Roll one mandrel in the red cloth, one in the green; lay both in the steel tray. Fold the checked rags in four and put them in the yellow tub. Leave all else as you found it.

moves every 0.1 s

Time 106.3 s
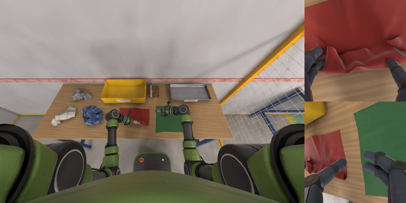C558 R518696345459588525589544492030t500476646i512523646m488523646e558655243 L458709333509594534595503467118t500568645i512433647m488433647e449654235 E500558

L499499496500494502500
L499499496500494502500
L500500496500494501500
L500500495501494501500
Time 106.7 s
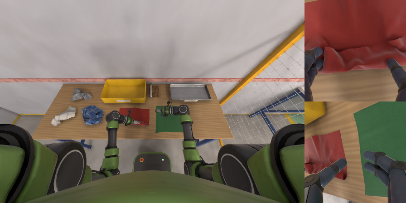C558 R518696345459588525589544492030t500476646i512523646m488523646e558655243 L457708332505594534597504474118t500568645i512433647m488433647e449654232 E500558

L500500495500493501500
L499500495500493501500
L500500496500494500500
L500500496501494500500
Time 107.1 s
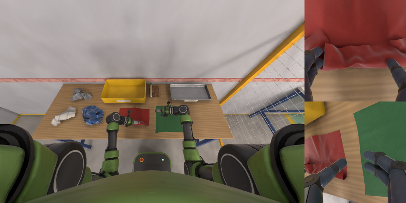C558 R518696345459588525589544492030t500476646i512523646m488523646e558655243 L457708331502594534598504482118t500568645i512433647m488433647e449653230 E500558

L500500496501494500500
L500500495500494500500
L499500496500494500500
hold
